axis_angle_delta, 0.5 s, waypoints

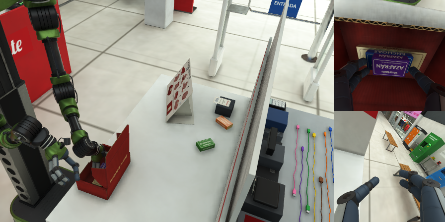R 583 -334 411, 80 -46 -39, -17 -79 59, 43, tips 0 -31 145, 12 30 147, -12 29 147. L 497 -24 58, 21 1 -98, -4 100 0, 89, tips 0 53 145, 12 -57 146, -12 -51 147. Base. Camera 1084 -783 1261, -25 72 -65, 93 37 6

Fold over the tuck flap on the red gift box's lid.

right gripper: 4.4; thumb: 0.0 0.0 0.0; index: 0.0 0.0 0.0; middle: 0.0 0.0 0.0
left position: 0.0 0.0 3.9; rotation: -0.94 -0.34 0.11 0.2; gripper: 8.8; thumb: 0.0 0.0 0.0; index: 0.0 0.4 0.0; middle: 0.0 0.0 0.0
base: 0.0 0.0 0.0
